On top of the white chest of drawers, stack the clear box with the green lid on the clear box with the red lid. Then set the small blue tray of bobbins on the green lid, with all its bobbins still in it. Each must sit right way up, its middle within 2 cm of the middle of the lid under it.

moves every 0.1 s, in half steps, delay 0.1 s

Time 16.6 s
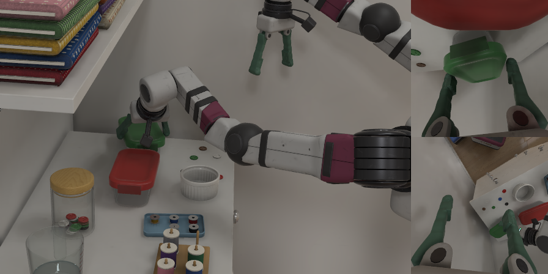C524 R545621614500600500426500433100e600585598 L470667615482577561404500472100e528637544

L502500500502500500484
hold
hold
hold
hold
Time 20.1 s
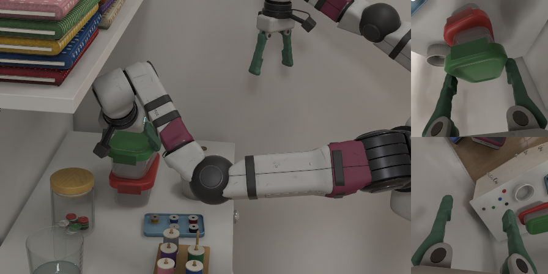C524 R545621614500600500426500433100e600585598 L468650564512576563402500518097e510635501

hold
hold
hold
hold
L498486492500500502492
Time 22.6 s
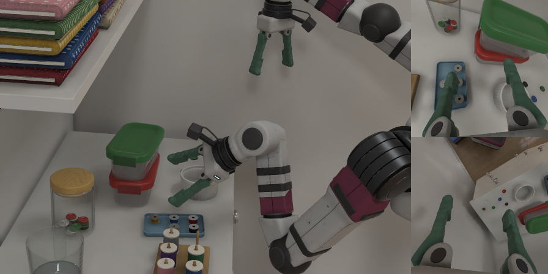C524 R545621614500600500426500433100e600586598 L491666545423561518494465594092e555686518

L500532447451500510500
L500524459463500507500
L500518469471500506500
L502512479480498504500
L502506487488498502500
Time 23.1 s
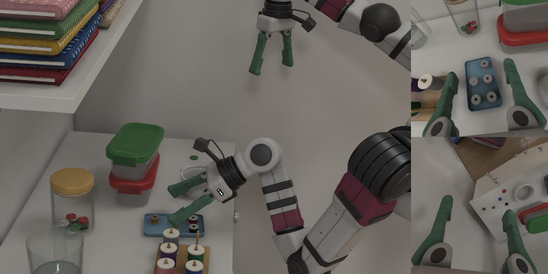C524 R545621614500600500426500433100e600586598 L491672535419559499496496600092e562689515

L499502496494500501500
L500502498
hold
hold
hold
L500512500
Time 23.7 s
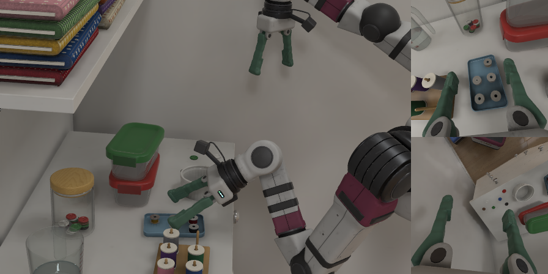C524 R545621614500600500426500433100e600586598 L491672534419558496495500600092e563689515

L498526500498500502500
L496530503
L498528502
L498522500
L498516500
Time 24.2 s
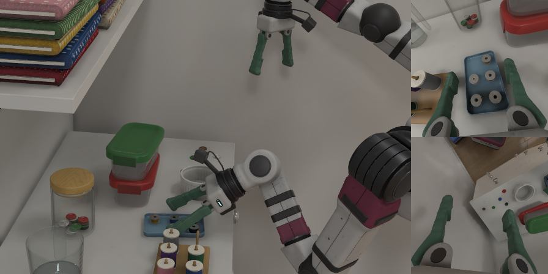C524 R545621614500600500426500433100e600586598 L491678534418557496495501600092e568691512

hold
hold
hold
L500500500500500500470
hold
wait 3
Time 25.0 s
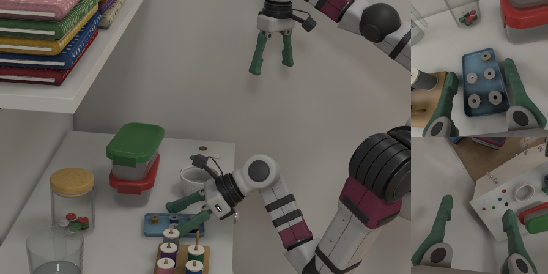C524 R545621614500600500426500433100e600586598 L490681534418557496495500600092e569692511

hold
hold
hold
L500502500500500500500
hold
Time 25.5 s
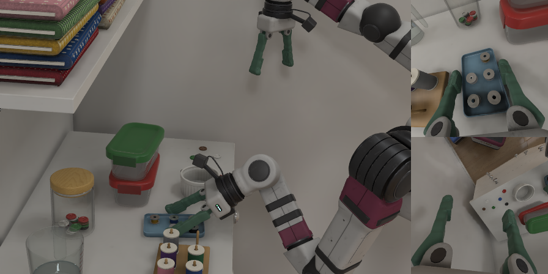C524 R545621614500600500426500433100e600586598 L490680535418557496495500600075e569692511

hold
hold
L504480501500502500500
L511456506500504500500
L522434518500506500500
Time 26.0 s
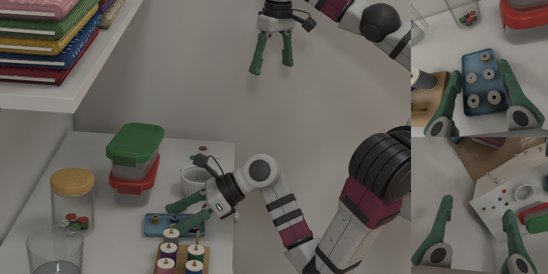C524 R545621614500600500426500433100e600586598 L491679535418557496496500600074e569691512

L530422531500510500500
L529418545500512500500
L524422559500512500500
L516430572500512500500
L510440580500510500500
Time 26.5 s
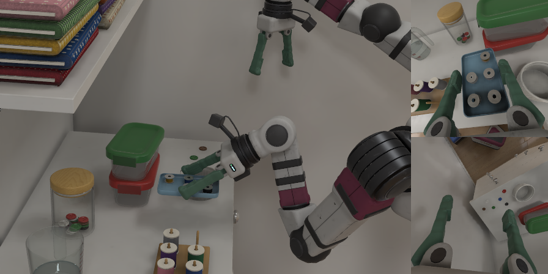C524 R545621614500600500426500433100e600586598 L498659545418557504505500600074e563682532

L506446584500508500500
L504450585500508500500
L494456575
L479466559502506502500
L458478537502506502500
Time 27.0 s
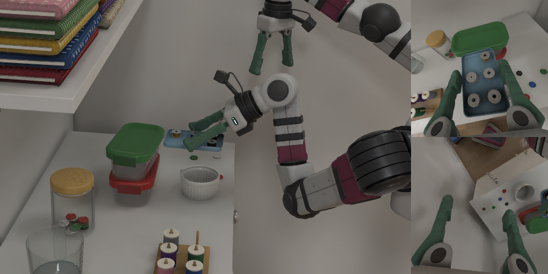C524 R545621614500600500426500433100e600586598 L498644567419557509512501599074e560668548

L441488520502504500500
L422498505
L408506498
L409510493
L421510491500498502500
